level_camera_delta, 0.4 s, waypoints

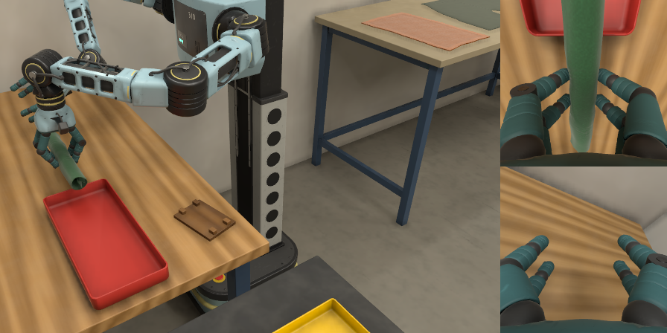R -638 575 1202, -86 39 -34, -49 -42 76, 80, tips 19 -48 131, 19 48 131, -19 48 131, -19 -48 131. L -448 593 946, -4 100 -2, -84 -4 -55, 27, tips 19 21 131, 19 -22 132, -19 -21 132, -19 21 131. Base. Camera 685, 0 55 84, 100 0 0

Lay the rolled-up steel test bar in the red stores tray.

R501500500500500500501t500499500i500500500m500500500r500500500 L593501361497499504485t500480492i500531486m500530486r500471487 B500500500
